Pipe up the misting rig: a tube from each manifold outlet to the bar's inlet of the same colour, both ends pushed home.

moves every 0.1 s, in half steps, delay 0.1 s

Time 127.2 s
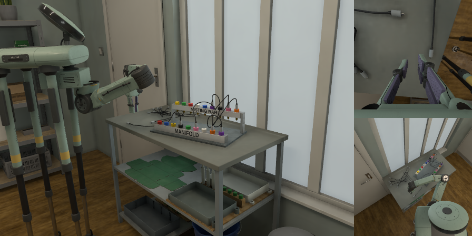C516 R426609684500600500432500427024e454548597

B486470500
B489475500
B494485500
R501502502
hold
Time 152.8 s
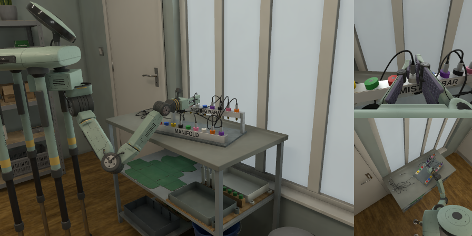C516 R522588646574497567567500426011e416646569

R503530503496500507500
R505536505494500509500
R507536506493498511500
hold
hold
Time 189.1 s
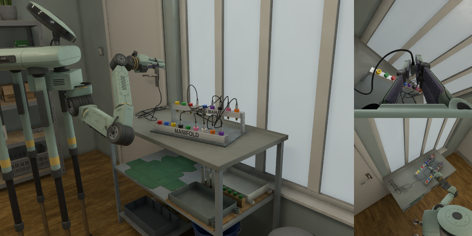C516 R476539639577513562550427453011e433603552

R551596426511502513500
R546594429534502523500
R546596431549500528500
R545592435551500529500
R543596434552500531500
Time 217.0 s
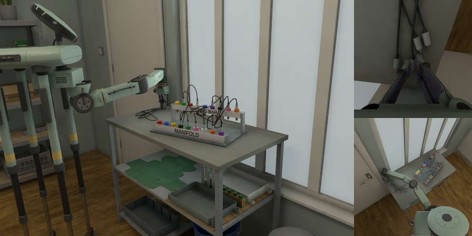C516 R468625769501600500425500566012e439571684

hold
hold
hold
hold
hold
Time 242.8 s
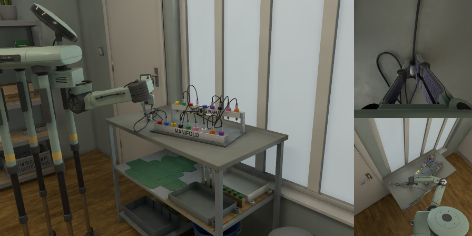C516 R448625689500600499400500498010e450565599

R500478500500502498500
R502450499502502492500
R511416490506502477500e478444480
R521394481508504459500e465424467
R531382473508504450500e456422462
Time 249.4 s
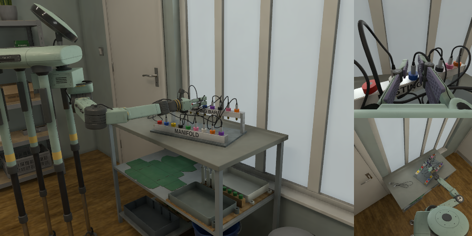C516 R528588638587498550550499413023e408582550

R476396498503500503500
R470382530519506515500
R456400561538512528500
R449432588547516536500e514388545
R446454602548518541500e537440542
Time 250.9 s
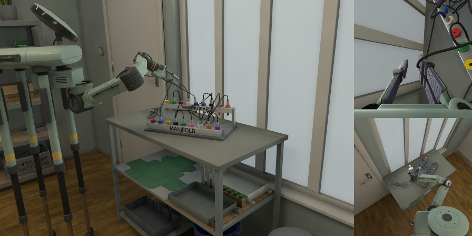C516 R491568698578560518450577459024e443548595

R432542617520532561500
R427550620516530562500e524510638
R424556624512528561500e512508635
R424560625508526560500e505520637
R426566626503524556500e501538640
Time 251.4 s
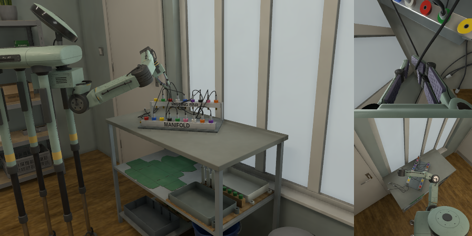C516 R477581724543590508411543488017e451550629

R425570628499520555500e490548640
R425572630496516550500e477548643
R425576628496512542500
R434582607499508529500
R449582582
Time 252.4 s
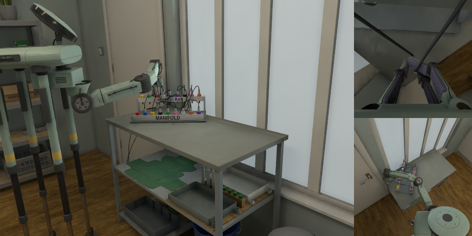C516 R459609757501600497400501503018e446567671

R490522516
hold
hold
hold
hold
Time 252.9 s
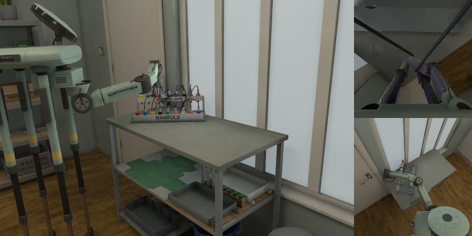C516 R458610757501600498400501503018e446568671

hold
hold
hold
hold
hold
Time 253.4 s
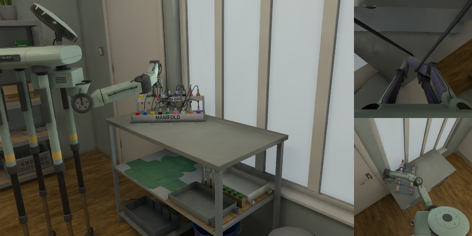C516 R458610757501600498400501503018e446568671

hold
hold
hold
hold
hold
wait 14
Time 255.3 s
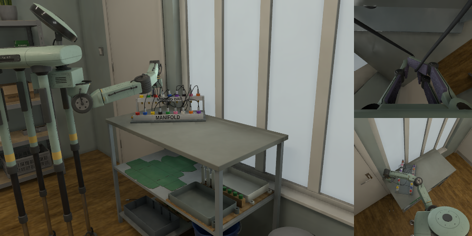C516 R458610757501600498400501503018e446568671

hold
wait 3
R493504513503500503513e499496498
R494488509503500503533
R495466503
R498446491
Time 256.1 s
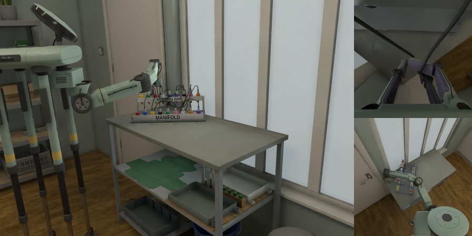C516 R457607758500600499400500503032e446566671

R500430482502502500500
R500426475e498460483
R501426469e499458479
R500432467e499464477
R502452474
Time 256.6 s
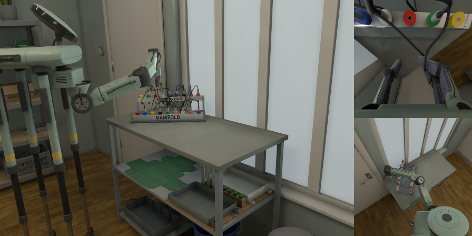C516 R457588752500600500400500503055e445557667

R502470484
R502488492
hold
hold
hold
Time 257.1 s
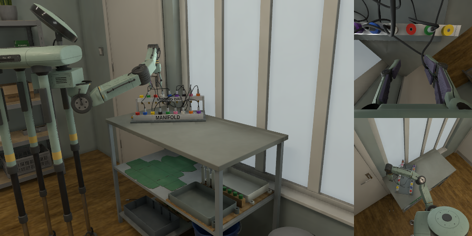C516 R457583748500600500400500504059e445553665

hold
hold
R499494494497500487500
R499488485494500474500
R498482483494500468500
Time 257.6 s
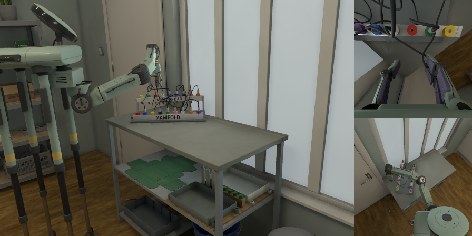C516 R457582747506600498400506503060e445553664

R500484484494500468500
R500484484494500468500
R498484481494500468500e491466487
R497484481494500468500
R496482484493500471500
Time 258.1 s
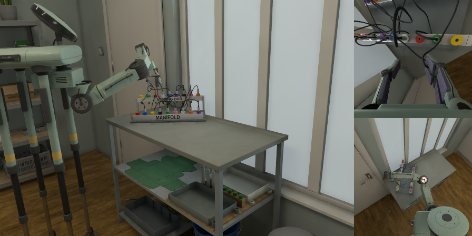C516 R457577743536593493407536502060e444545661

R489472493494500482500
R479460501
R474454504
R476454504
R478456507e479474511
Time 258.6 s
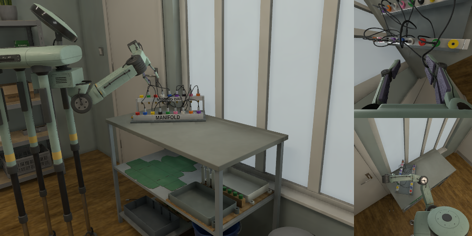C516 R452567742546588490411546501060e439538662

R480462505e478470507
R483468504e481474503
R487476503e485482502
R494486501e492490500
hold
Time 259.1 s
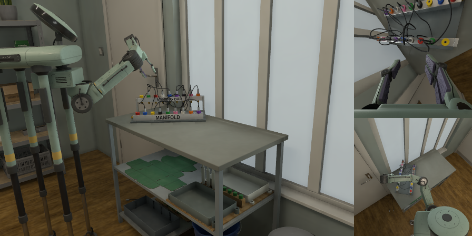C516 R448560743546588490411546501060e435532664

R500500500
hold
R500500500498498500497
R502494500490480498500
R506488501478456497500
R511482499467438494500e494488492
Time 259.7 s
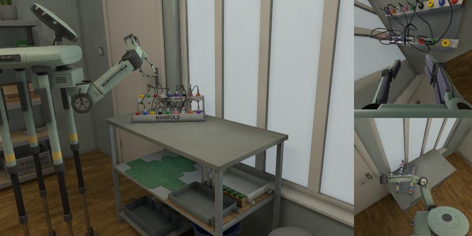C516 R448559743547588490412546495057e434532664

R516480494460428494500
R528478486458420494500
R538478479454412493500
R546478472452412492500
R549480469452414492500
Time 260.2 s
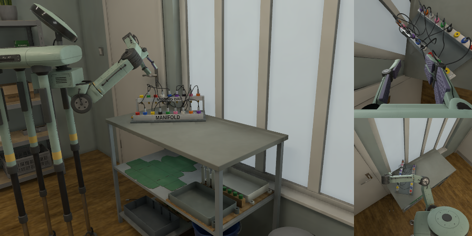C516 R454554740557582495441536427057e435530658

R552486465458422494500
R552490463462428495500e533524442
R553494461472446495500e531530448
R551498459481464495500
R549500459490482498500
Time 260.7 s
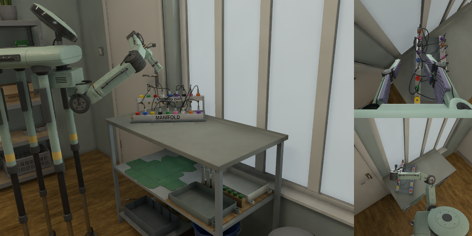C516 R467550731561579506504505400057e442533643

R544500462496494499500
R539500468
R529500476
R516500483
R506500493
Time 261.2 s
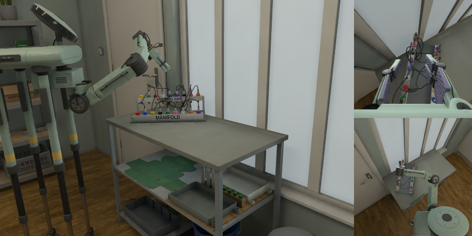C516 R478550722561579508512500401057e445536633

hold
R500500502
hold
hold
B502498500
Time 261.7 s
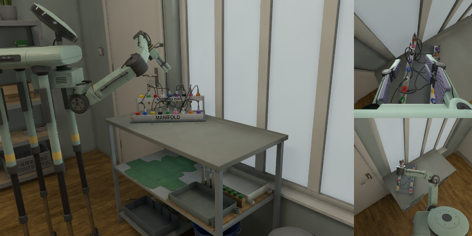C516 R479550721561579508512500401057e445536633

B507493500
B514486500
B522478500
B530471500
B535467500
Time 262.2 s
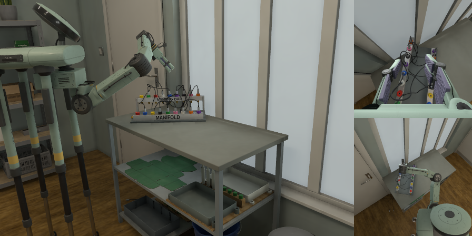C516 R488550713562578507512500401057e454536625

B539463500
B540461500
B541459500
B540460500
B539463500
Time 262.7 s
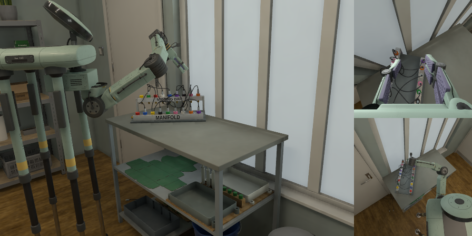C516 R508550695561579507512500401057e472536609

B534468500
B529472500
B522478500
B515486499
B508493499
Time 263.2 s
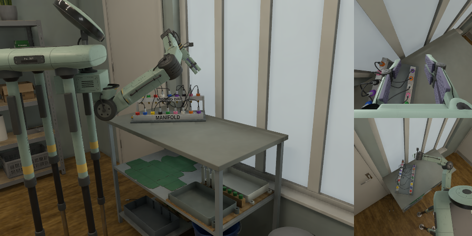C516 R525550680561579508512501401057e490536593

hold
hold
R501518502500502510500 B500500500
R508540502499504520500
R512556503499504529500
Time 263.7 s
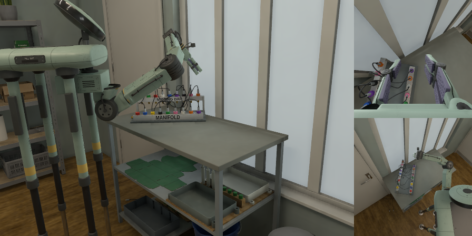C516 R526552680558581507511501401057e492537592

R509562504498506533500
R509570504497506536500
R511578505499508539500e518544519
R513582505499508539500e516546520
R511582505498508541500e512538519
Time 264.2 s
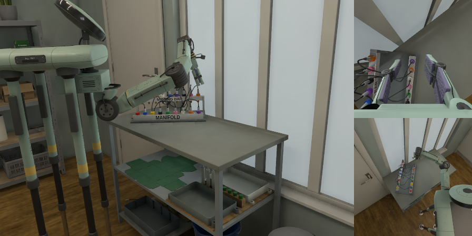C516 R529571681529596503504502400057e497547597

R511582505498506541500e508532516
R511580505498506541500e505526520
R509576504499508539500e504526524
R509568504500508535500e506536526
R508556502499506529500e504536524
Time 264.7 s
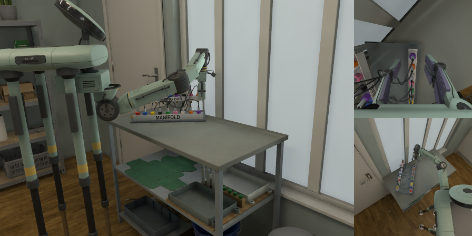C516 R532592682493600501497501400057e499556603

R506548501499504522500e502524519
R504528501499502512500
R502510500501500504500
hold
hold
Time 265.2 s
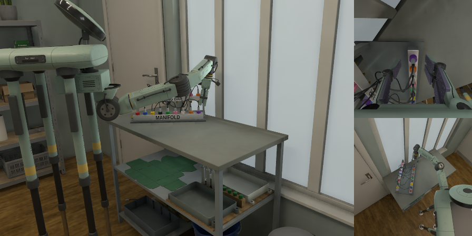C516 R533600682479598501495500400057e500562607

hold
hold
R500498500
hold
R500498502
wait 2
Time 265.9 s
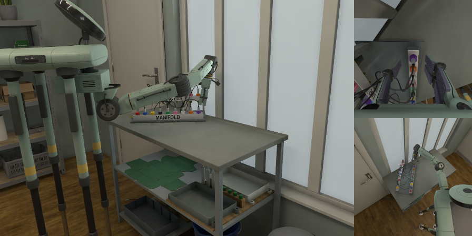C516 R533600683479598501495500400057e500562607

hold
R496528499
R490556500500500500495
R488570499e511534480
R488568499500500500493e508530477
R488560499
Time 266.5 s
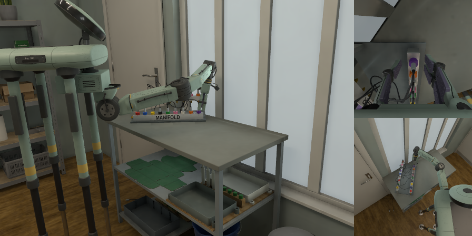C516 R532609683479598501495500400052e502566604

R492546498
R496530499
R498516500
R498506501
hold
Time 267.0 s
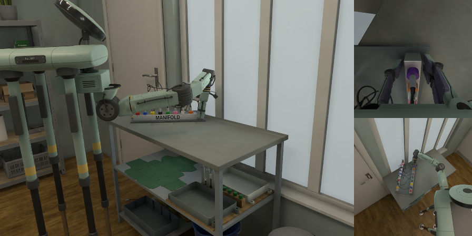C516 R530620682479598501495500400050e503572601

R500500500
R500500500500500500470
hold
hold
hold
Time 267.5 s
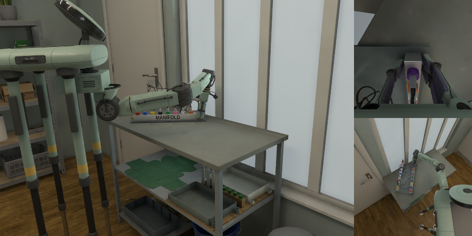C516 R530620682479598501495500400037e503572601

hold
hold
hold
hold
hold
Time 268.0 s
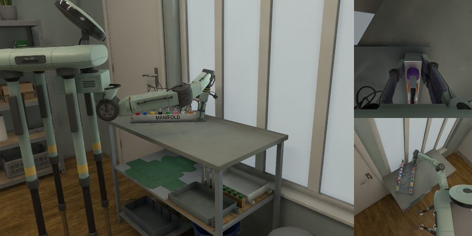C516 R530620682479598501495500400035e503572601

hold
R501500496500502500500
R502500492
R504500484500504500500
R506500475500506500500
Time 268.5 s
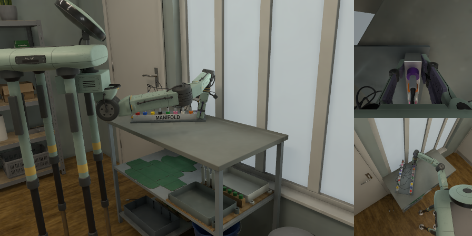C516 R530620682479598501495500400035e503572601

R508500461500510500500
R511500445498514500500e505496448
R516500426496516501500e505494439
R523498413494518501500e501496428
R530498404494520499500e500498424
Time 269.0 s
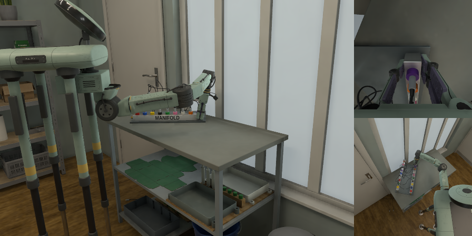C516 R529620676479598504489502401036e503572594

R536498396494522499500e496498415
R539496392495522497500e494498416
R542496389495522495500e489494411
R545496385495522495500e488492417
R546494388493520496500e484492424
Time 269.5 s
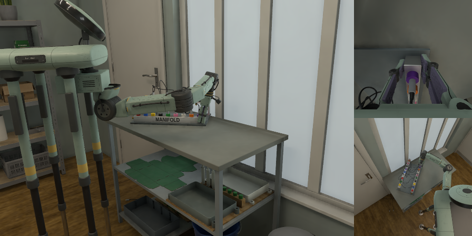C516 R531621658478597508475502403036e503574576

R543494393493518494500e482490430
R541494393493518494500
R540494395493518496500
R539492400493516496500
R534494414495514497500
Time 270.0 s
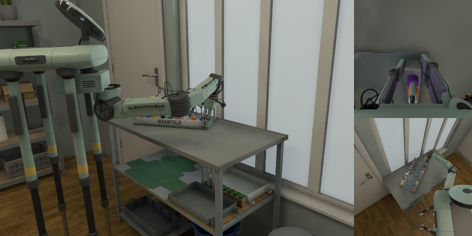C516 R536621639479597510464502407036e499574560

R531494423493512494500e485488461
R530494429493512494500e486486466
R528494435e485486470
hold
R523494456
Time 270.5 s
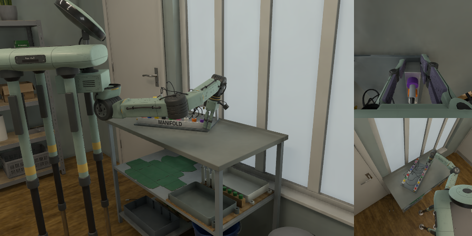C516 R538621631479597512459502409035e496575553

hold
hold
hold
R517494473
hold
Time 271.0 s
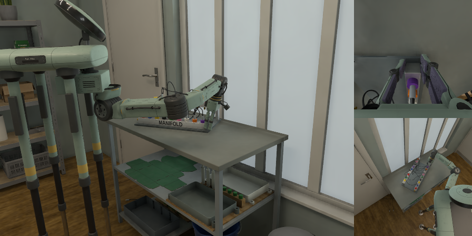C516 R539621628480597511459501409035e496574551

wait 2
R512494486
R506494493
R502496500
R499496504497504497514
R499496506
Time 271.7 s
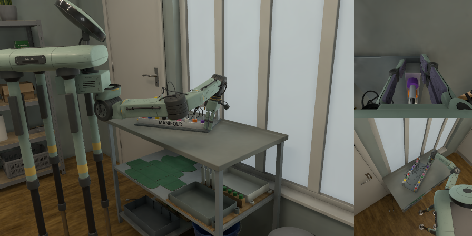C516 R539620628481598510459501409035e496574551

hold
hold
R500500498498502500500
hold
R498500501500500502500
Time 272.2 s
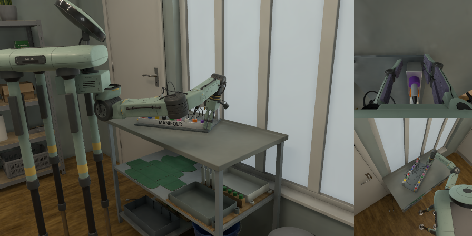C516 R538620629482598509457500410050e496574552

R484500506502500507500
R471498509507498514500
R466498512508498516500
R466498512508496516500e502512500
R477498509503498511500e500502500
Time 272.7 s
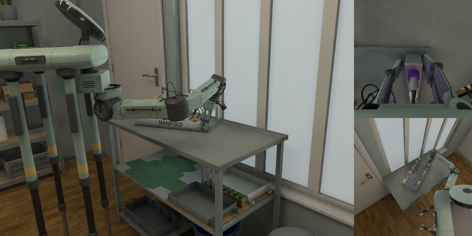C516 R531620632471595513459500409050e496577552

R491500502501500504500
hold
hold
R502498500500500500470
hold
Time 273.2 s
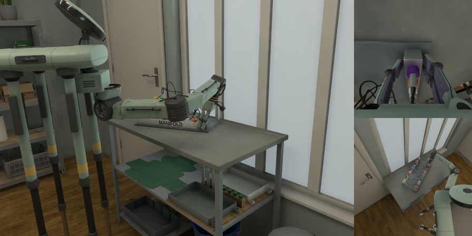C516 R530619632469594514459500409049e496577552

R500500500
hold
hold
hold
hold
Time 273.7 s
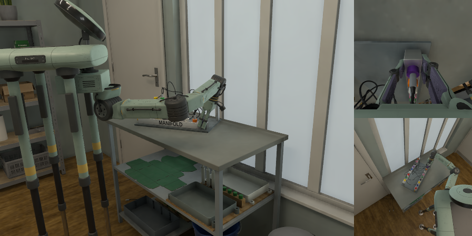C516 R530619632469594514459500409036e496577552

hold
hold
hold
R500500498
R502500492
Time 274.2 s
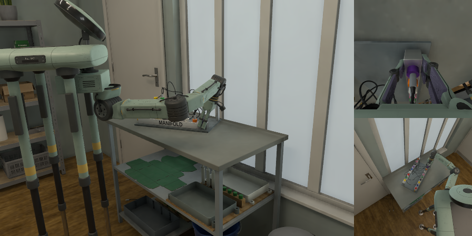C516 R530619632469594514459500409035e496577552

R502498484
R503498472500502500500
R505498456500504500500
R507498440500506500500
R508498424496508499500e475496453
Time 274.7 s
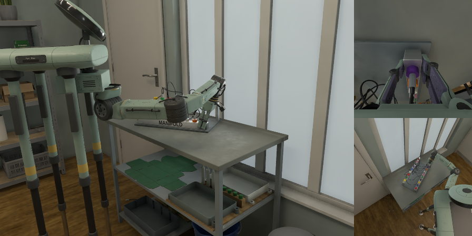C516 R530620630469594517457502410035e494578549

R512498410494508499500e473492450
R516496401492510498500e471492450
R501500506502498499500e504500507 B500500500
R500500510502498499500e504500507
R501498515
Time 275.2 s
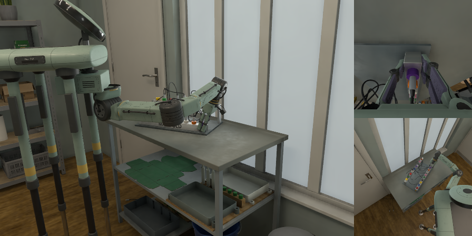C516 R530620621468593517453500412036e492578543

hold
hold
hold
hold
R500496508503498497500
